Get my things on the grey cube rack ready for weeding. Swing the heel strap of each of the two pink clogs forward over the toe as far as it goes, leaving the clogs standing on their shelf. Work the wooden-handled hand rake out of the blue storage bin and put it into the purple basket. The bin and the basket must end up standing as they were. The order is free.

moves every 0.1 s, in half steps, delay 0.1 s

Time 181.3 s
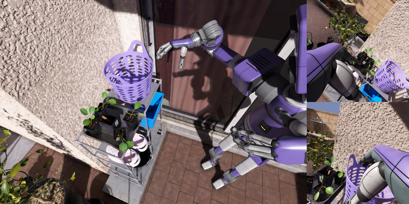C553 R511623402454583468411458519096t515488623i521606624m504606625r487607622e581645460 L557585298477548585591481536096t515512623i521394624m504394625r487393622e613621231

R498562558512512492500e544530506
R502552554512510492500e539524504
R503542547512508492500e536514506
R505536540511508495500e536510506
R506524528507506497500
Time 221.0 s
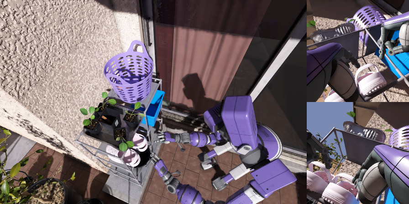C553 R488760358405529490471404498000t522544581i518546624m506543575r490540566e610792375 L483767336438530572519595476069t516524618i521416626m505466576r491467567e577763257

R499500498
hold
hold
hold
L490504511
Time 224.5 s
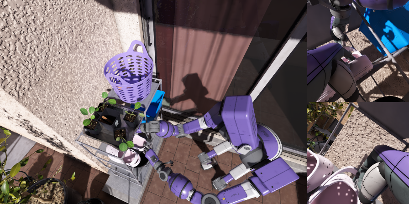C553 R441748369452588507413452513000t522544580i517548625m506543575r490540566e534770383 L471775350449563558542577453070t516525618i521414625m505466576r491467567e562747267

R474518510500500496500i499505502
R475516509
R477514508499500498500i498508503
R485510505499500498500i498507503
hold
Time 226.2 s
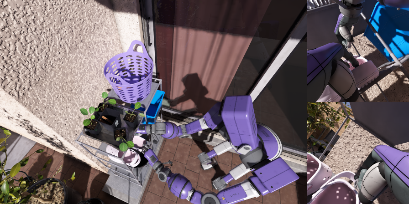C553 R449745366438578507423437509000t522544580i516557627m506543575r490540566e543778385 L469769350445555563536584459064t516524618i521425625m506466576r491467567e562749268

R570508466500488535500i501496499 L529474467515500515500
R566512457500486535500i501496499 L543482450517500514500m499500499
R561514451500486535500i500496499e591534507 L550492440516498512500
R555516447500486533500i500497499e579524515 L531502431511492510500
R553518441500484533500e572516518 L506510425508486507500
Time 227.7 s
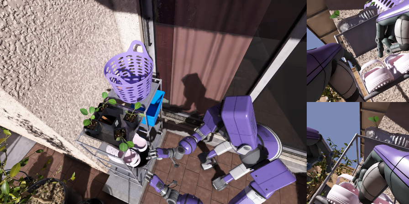C553 R475760331405529487471404495000t522544580i517548624m506543575r490540566e579793388 L471768310422531555526595483064t516524618i521426625m505465576r491467567e581764252

Li500499500
Li500492501
Li500491501
hold
Li500497500
hold
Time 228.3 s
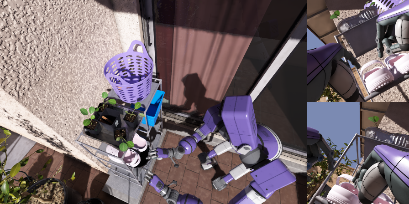C553 R475760331405529487471404495000t522544580i517548624m506543575r490540566e579793388 L471767310422531555526595483068t516524618i521417626m505465576r491467567e581764252

hold
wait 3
L490504511498502501500
L478508523499504503500
L466510533501506502500
R497500499 L465512535
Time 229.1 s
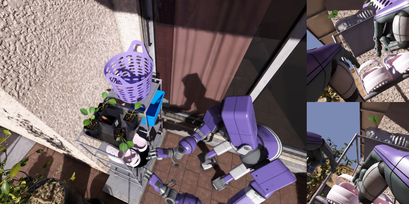C553 R475760331405529487471404495000t522544580i517548624m506543575r490540566e579793388 L469768313423530556524595482069t516525618i521416625m505465576r491467567e577763255

R485502500e480494509 L465508535497502499500
R470504502499500498500e468492512 L466508533497502497500
R463506506499498498500e469494505 L469508529495500494500
R460506505499498498500e472496497 L477510526494500492500
R460504505e472494495 L481514522493500490500
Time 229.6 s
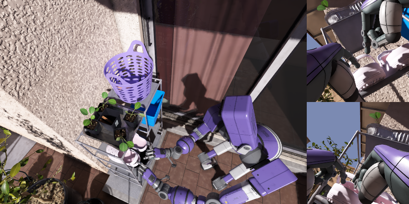C553 R470760331406530486471405495000t522544580i517548624m506543575r490540566e574792389 L460771322425533557526594480069t516525618i521416625m505465576r491467567e568758267

R461504502 L484516518492498488500
R464502503501498497500 L490518513491498489500
R468494506499500494500 L497516508491500491500
R475484507500500491500 L500518504494500492500
R485478505501500488500i500498500 L500518504495500494500m501501501
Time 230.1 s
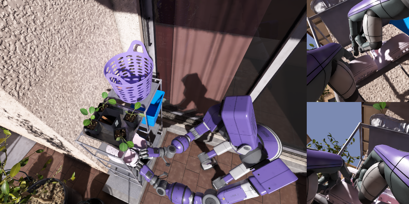C553 R460761332406531486469405495000t522544580i517548624m506543575r490540566e566790388 L457775326428543554534590474069t516525618i521416625m505465576r491467567e565756271

R485472507502502486500 L501514502i500504500
R484464507502502484500 Li500510500
R477458508503506477500i499506502 Li500515500m500500499
R470456507504510470500i499507503 Li500514501
R463458506504512465500i499508503 Li500513501
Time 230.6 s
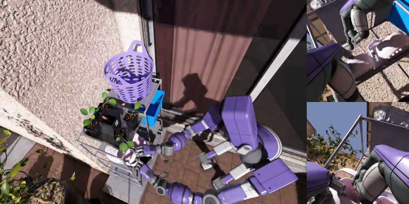C553 R455754334412546488454411495000t521543581i518541622m506543575r490540566e556785391 L457776327430547553537588471071t516525618i521411624m506466577r491467567e564755271

R454464505504512465500i498509503 L503512497499500498500
R448470506504514465500 L504510494496500495500
R443476506502514464500i498510504 L505508491495500494500
R439482505500514465500i498510503 L507508490492500493500
R435494507500514467500i498511503e444438459 L508508490492500493500
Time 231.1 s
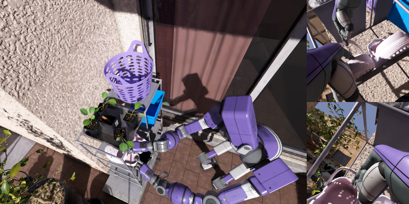C553 R445745336430571499429430500000t521543581i518543623m506543575r490540566e537773382 L457776326431550553540587470070t516525618i521413625m506466576r491467567e565754269

R439506510500512471500i497515505 L508506490492500493500
R446508511499510478500i497515505 L508504490492500493500
R451514513499508483500i497515504 L509504491494500492500
R457518513499506487500i498511503 L509504491494500492500
R464520512500506491500i499507501 L511502491492502493500
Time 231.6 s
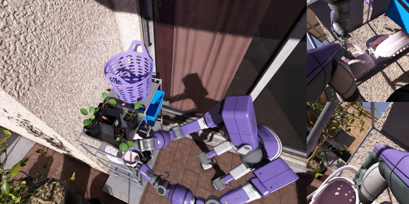C553 R431745339448585504415448508000t522544580i517551626m506543575r490540566e526760374 L458775325436559549547581464071t516525618i521412625m506466576r491467567e565750263

R467518510499504494500i499506501 L510500489492502493500
R469516509500502496500
R472518510500500496500i498510503
R474516510i498509503
R476514511498502496500i498510503
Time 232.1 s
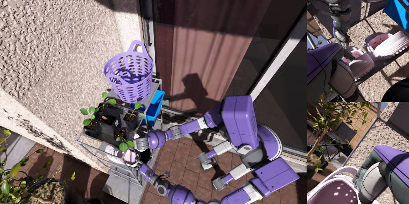C553 R424750341454588505412453509000t522544580i517547624m506543575r490540566e524755373 L460774324439565546551576461070t516525618i521413625m506466576r491467567e564746259

R484510507i499509503
Ri498510503
hold
Ri498512504
hold
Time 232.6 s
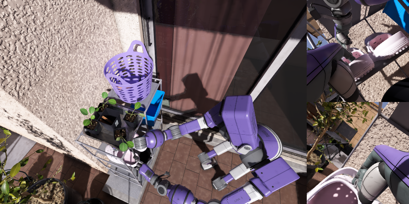C553 R422751342454589504412454510000t522544580i518542622m506543575r490540566e523754372 L460774324440565546551576460070t516525618i521413625m506466576r491467567e564746259

R504502498500500500500
R514494496501500502500
R517484494502502505500i498512503 L497500499502500505500
R523478492501502508500 L490492502506500508500
R537478490500498515500 L487486501508500512500i500508500
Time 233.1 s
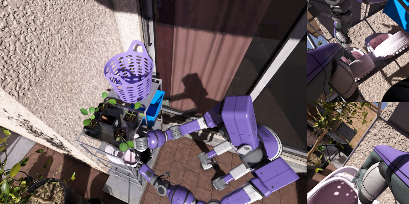C553 R424749341453588505413452510000t522544580i517550625m506543575r490540566e524756373 L459774324439564547550577461068t516525618i521417626m506466576r491467567e564747259

R553482487502494523500i500498499 L490480498510500513500
R563490485502494530500i501496499 L491470495511500515500
R571500483503492531500i501497499 L497462493512500517500
R578506483501490532500e554560542 L512466482514500516500
R583506485501488532500e558558546 L530474469514500516500
